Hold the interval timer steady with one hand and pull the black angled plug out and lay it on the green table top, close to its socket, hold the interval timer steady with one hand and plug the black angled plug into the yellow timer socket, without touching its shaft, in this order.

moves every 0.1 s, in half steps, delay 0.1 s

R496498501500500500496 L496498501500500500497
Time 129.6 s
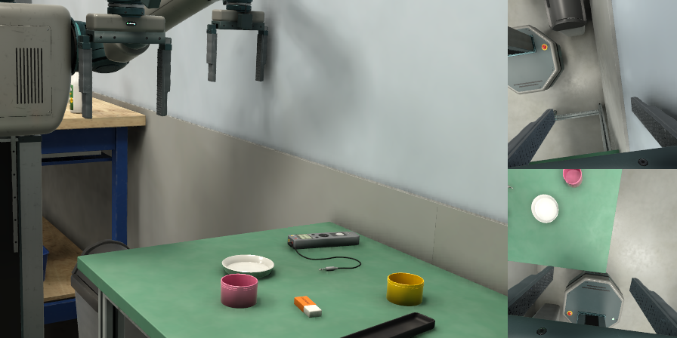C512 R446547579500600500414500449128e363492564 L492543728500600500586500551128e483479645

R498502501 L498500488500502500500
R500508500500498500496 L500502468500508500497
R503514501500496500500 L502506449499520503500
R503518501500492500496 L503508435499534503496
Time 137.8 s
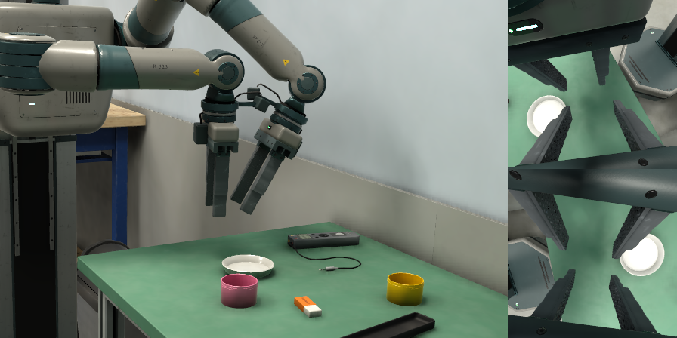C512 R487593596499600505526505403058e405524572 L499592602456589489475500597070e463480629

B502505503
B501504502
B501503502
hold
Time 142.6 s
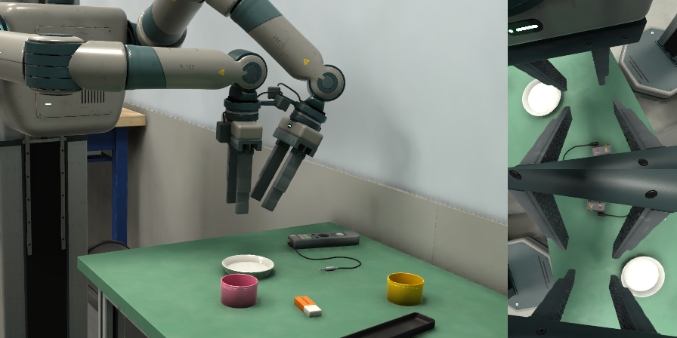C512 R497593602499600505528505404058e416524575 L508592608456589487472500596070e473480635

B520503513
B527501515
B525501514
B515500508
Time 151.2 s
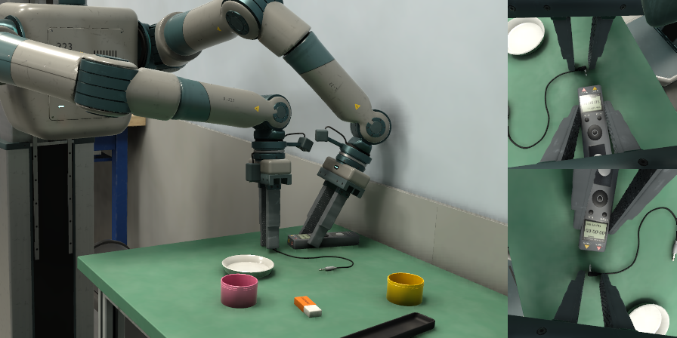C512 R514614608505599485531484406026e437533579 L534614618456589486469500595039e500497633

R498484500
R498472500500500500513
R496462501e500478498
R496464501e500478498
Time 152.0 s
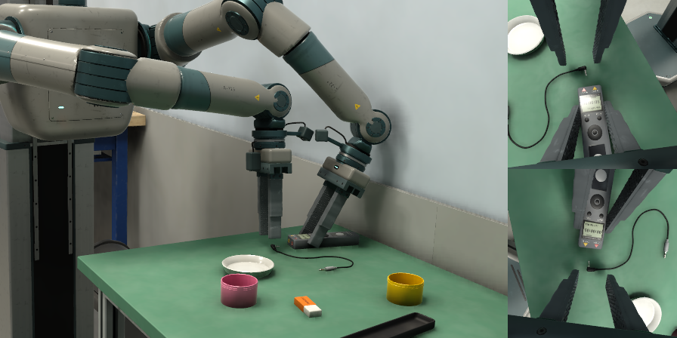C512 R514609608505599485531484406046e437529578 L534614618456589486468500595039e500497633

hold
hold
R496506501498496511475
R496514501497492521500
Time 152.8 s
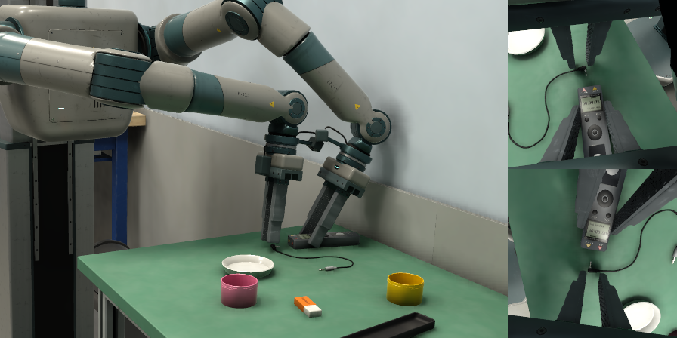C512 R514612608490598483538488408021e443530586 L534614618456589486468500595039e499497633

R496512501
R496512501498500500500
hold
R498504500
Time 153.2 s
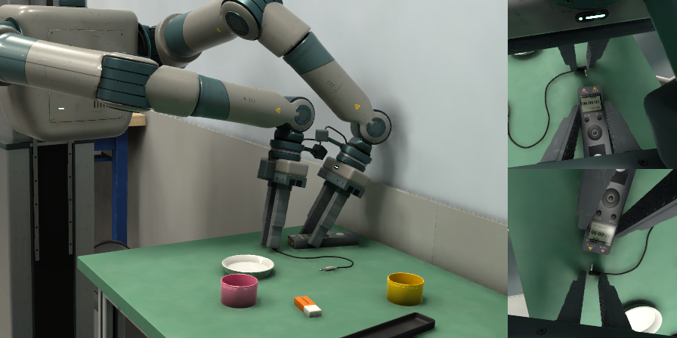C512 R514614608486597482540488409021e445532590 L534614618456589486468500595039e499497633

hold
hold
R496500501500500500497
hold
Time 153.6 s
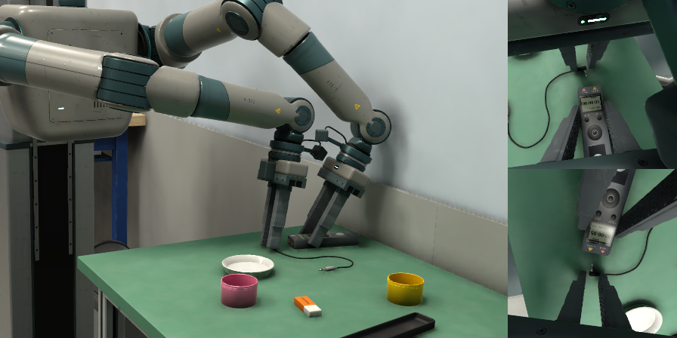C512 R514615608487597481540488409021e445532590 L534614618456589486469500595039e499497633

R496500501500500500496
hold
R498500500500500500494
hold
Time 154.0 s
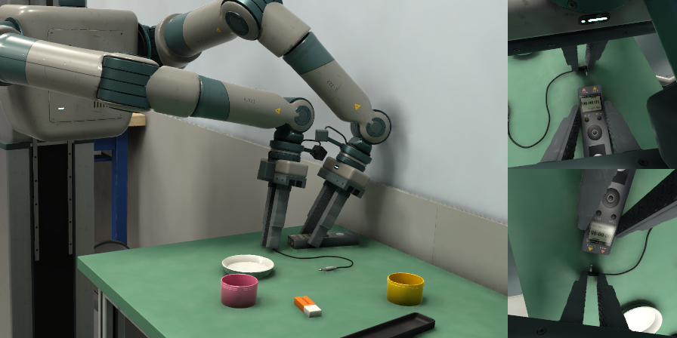C512 R514614608487597481540488409016e445532590 L534614618456589486469500595039e499497633

hold
hold
R499498504504502489500
R501496508505504481500
R502492514508506472500
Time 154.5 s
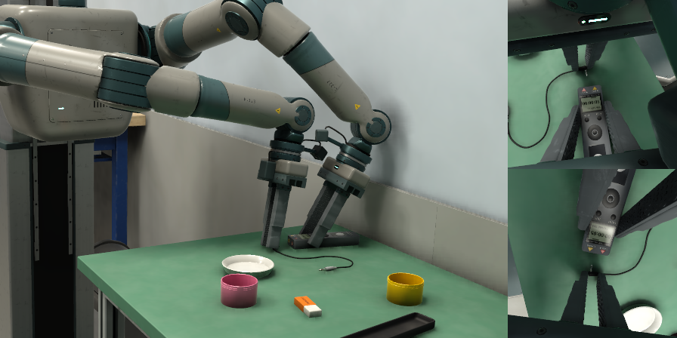C512 R514614609487597481540487409016e445532590 L534614618456589486469500595039e499497633

R503488518509506468500
R503488520509508466500
R503490520509508468500e464502453
R502494514506506477500e474500468
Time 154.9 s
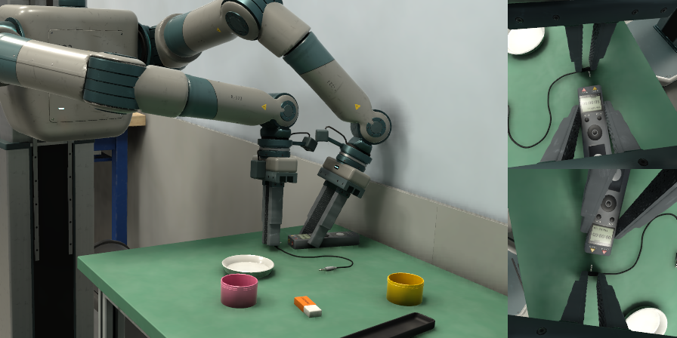C512 R515614610500599484536485408016e440532581 L534614618456589486468500595039e499497633

hold
hold
hold
hold
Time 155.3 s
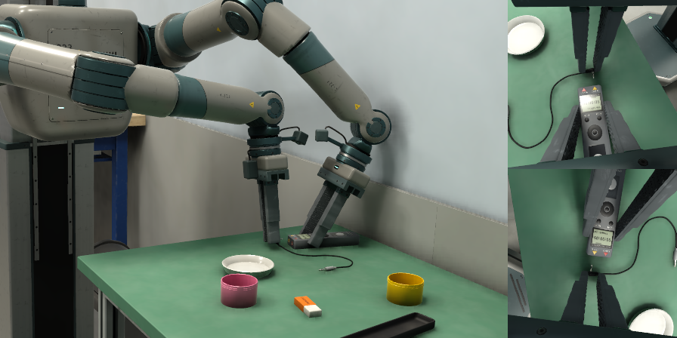C512 R515613612512598487531484406016e436532577 L534614618456589486468500595039e500497633

R500502502507502503500
R505506503511504506500
R511508506511504506500
R513504506507502505500
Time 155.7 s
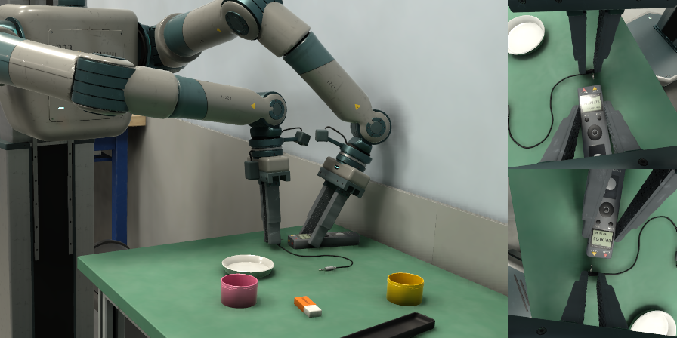C512 R516614613510599490530488405016e436532577 L534614618456589486468500595039e500497633

R511500504
hold
hold
hold
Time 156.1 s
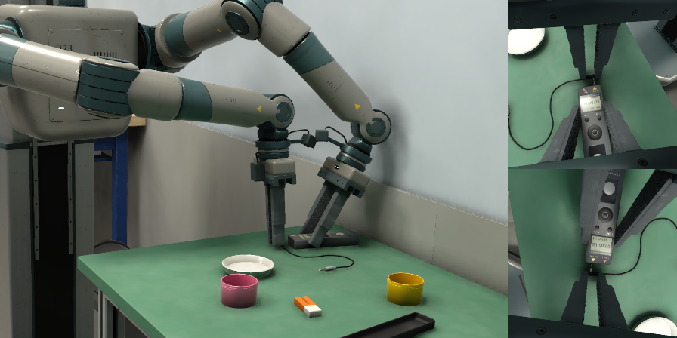C512 R518614613508599492530490405016e438534580 L534614618456589486468500595039e500497633

R498498500
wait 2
R500498502
R503496504
R505496503
R505498503
R507498503
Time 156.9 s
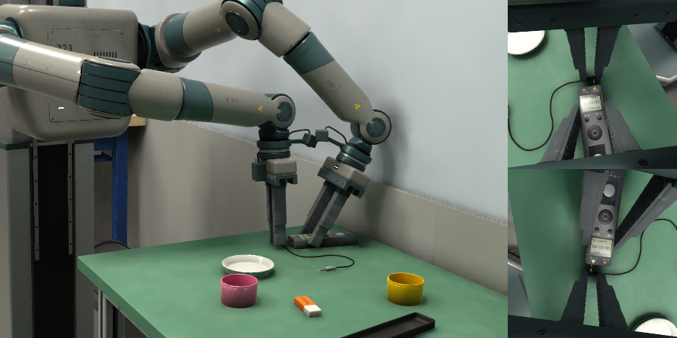C512 R519614614508599492530490405016e438534580 L534614618456589486468500595039e500497633

R507498505500500498500 L496498499
R509498505 L494498499
R509498507 L491498497
hold
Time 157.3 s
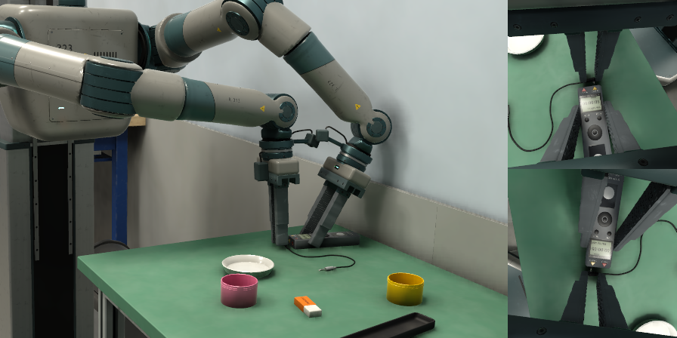C512 R520614614508599492530490405016e439534581 L534614618456589486469500595039e500497633

hold
L489500498
hold
hold
R502496502 L494498499
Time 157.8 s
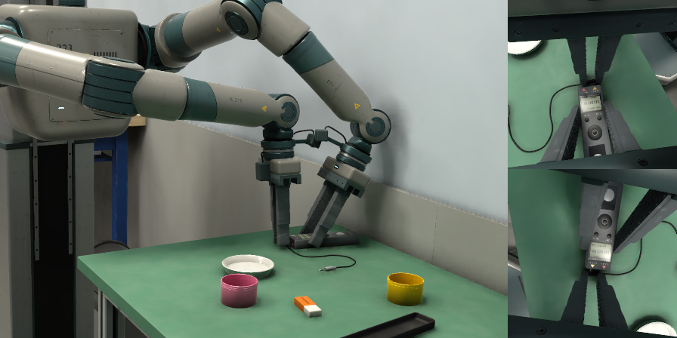C512 R520614614507599492529490405016e440534582 L534614618457589486469500595039e499497633

R500496502500500498511 L496498501
hold
hold
hold
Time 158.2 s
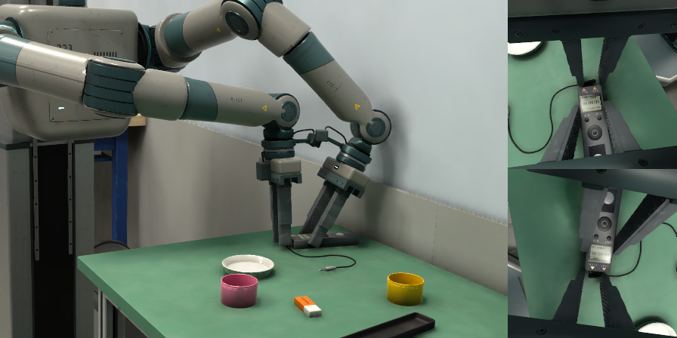C512 R521614614508599491529489405027e440534582 L534614618456589486469500595039e499497633

hold
R496494499
R491492497
R485492496
R479494493
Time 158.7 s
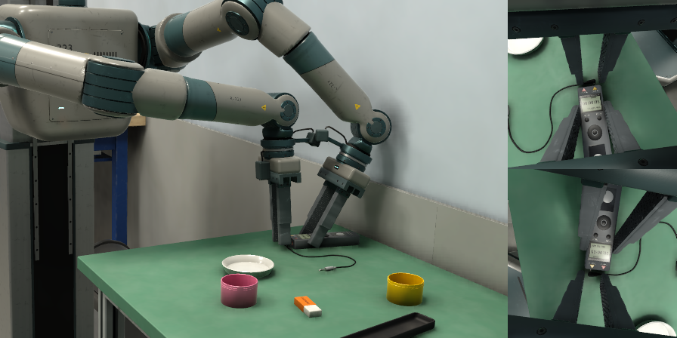C512 R520614614508599491529489405027e440534582 L534614618456589486469500595039e500497633

R481496495
hold
R492498499
hold
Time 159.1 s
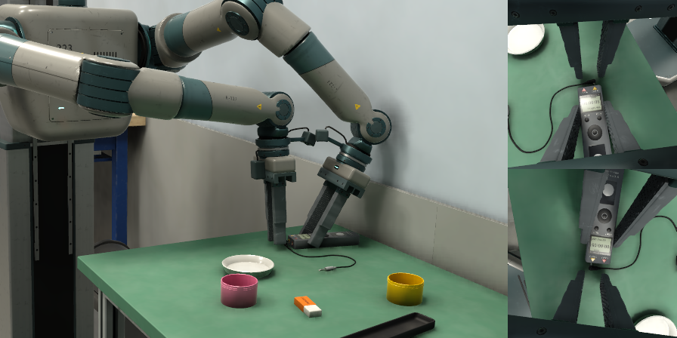C512 R518613613508599491529489405027e438533580 L534614618456589486468500595039e500497633

hold
hold
R498500500505504503487
R498504502510508509473
R496506503514510512500
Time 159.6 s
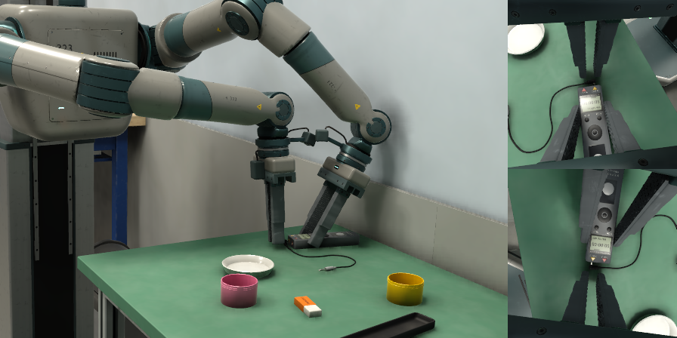C512 R518613613507599492529490405000e438533580 L534614618456589486469500595039e500497633

R497506505514510514500
R503504504512508510500 L496498499
R509500507 L494498499
R512498508 L489500498
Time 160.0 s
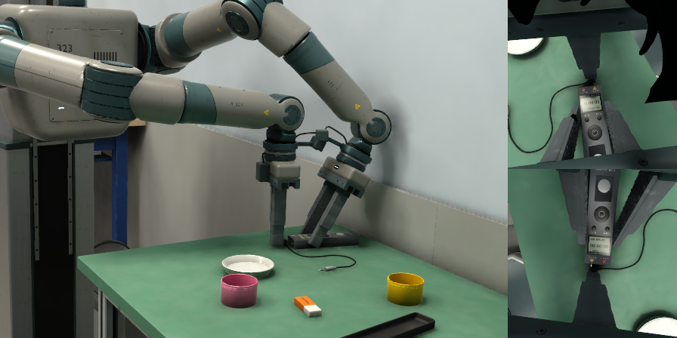C512 R518615614500600499524499403000e439536582 L534614618456589486468500595039e500497633

R512498508 L488500498
R513496508
R516496510 L483502495
R518498509
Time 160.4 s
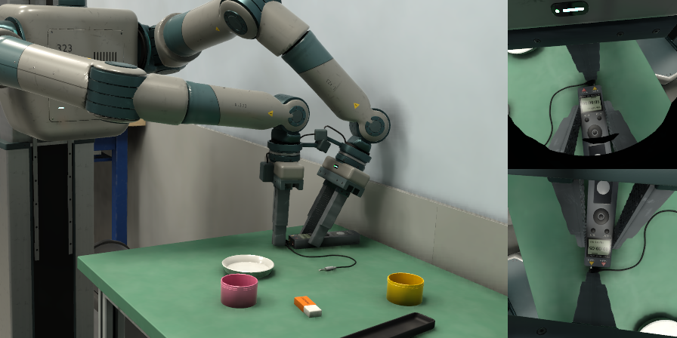C512 R519615614498600500523500403000e441536584 L534614618458590486468500595039e499496633

L481504493
hold
R509498505 L483502495
R496498501 L489500498
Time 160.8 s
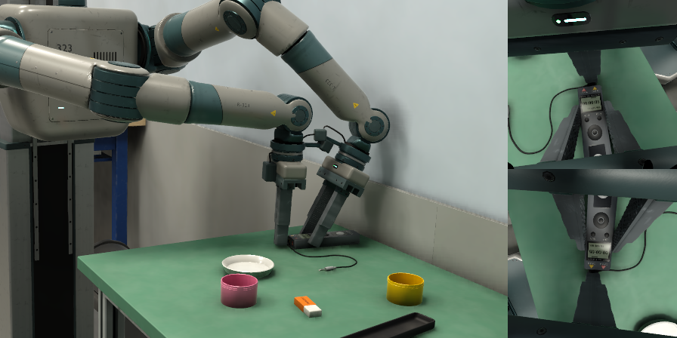C512 R520615614498600499523500403000e442536586 L534614618458590486469500595039e499496633

R483496497501500494540e484496474 L496500499
R479490495 L496498501
R481484497
R487484496
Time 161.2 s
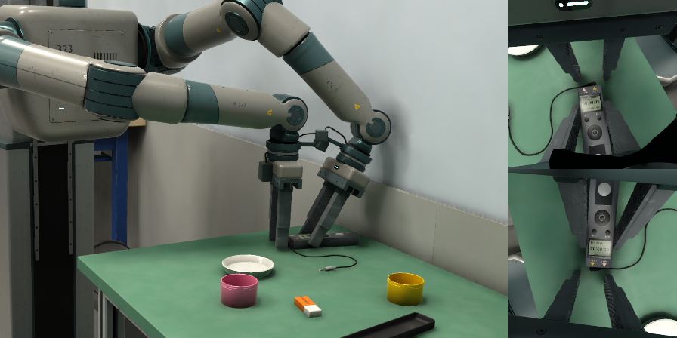C512 R518614614500600499523499403040e440536583 L534614617456589486469500595039e499497633

hold
R496494501
hold
hold
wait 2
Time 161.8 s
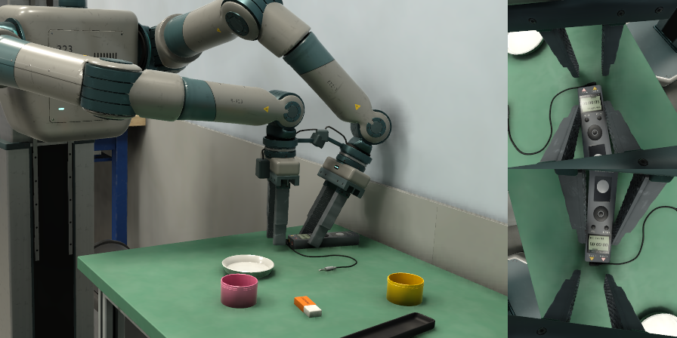C512 R517613614500600500523500403040e439534581 L534614618456589486469500595039e499497633

L498496498
hold
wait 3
R496494501 L496498501500500500523
R494488499500500500510 L496494501500500500528
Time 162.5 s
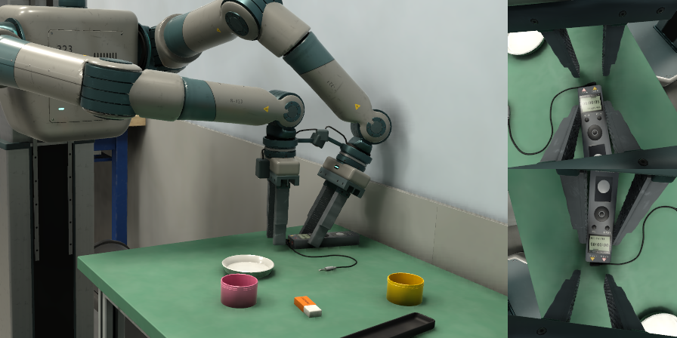C512 R517613614500600500523500403040e439534581 L534614617456589486469500595039e499497633

R489476498 L496480501
R483464495500500500520 L496464501500500500506
R472448492 L494444499
R463432488500500500510 L489428498500500498506
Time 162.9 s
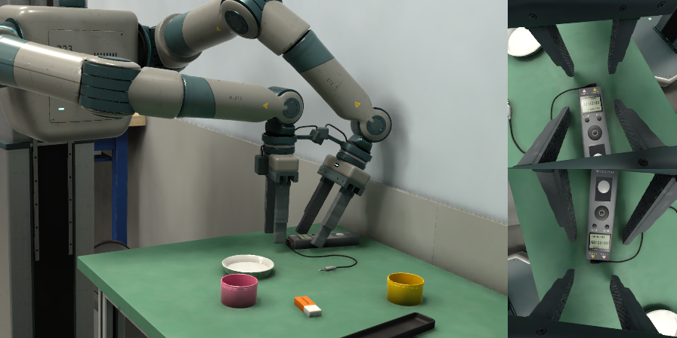C512 R516610613500600500523500403060e438533580 L534612617456589486468500595073e499496633

R453420486 L485416496
R447412485500500500510e464448455 L479410495500500500505
R442412483e461446458 L475410494e480464501
R444418483500500500510e461448460 L470416493500500500506e464450504
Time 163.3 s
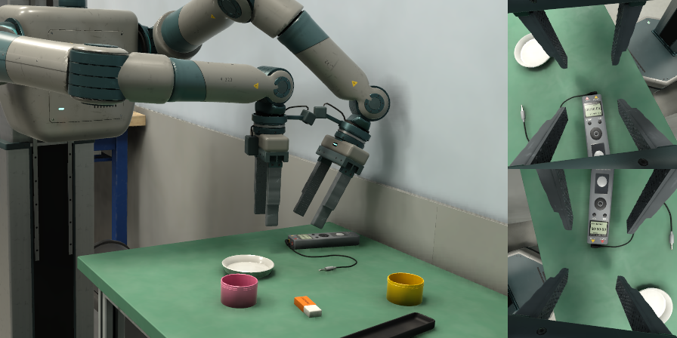C512 R512601612501600500523499403080e434527574 L533602617457589486468500595084e494487634

R449430484 L468428493e464458502
R455440485 L470440493
R468460491 L477460494
hold
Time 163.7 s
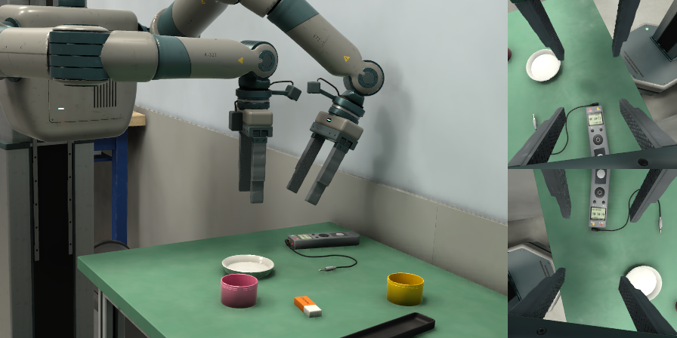C512 R503588609501600499523499403090e428519568 L528589616457589485468500595090e488479634

R492492499500500502500
hold
hold
hold
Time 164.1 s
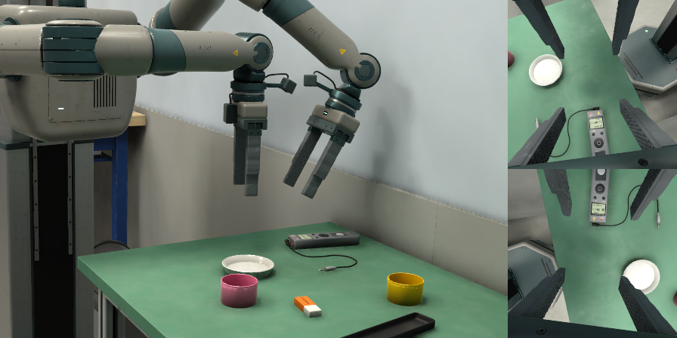C512 R501585608500600500523500403090e426517567 L527586615457589486468500595090e486477634

hold
hold
hold
hold
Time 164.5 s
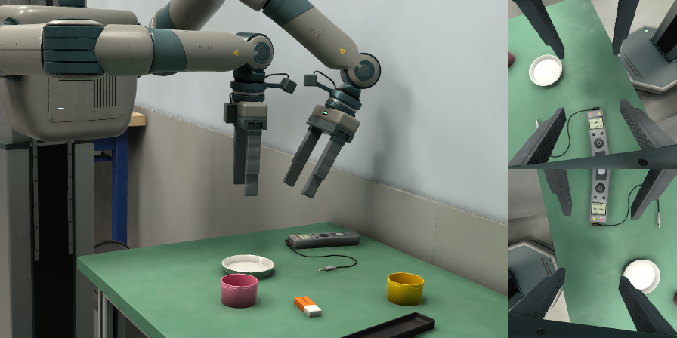C512 R500585608500600500523500403090e426517567 L527586615457589486468500595090e486477634

hold
hold
hold
hold
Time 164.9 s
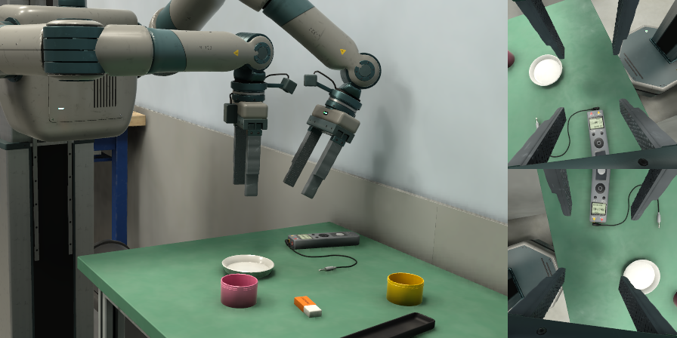C512 R501585608500600500523500403090e426517567 L527586615457589486468500595090e486477634

done
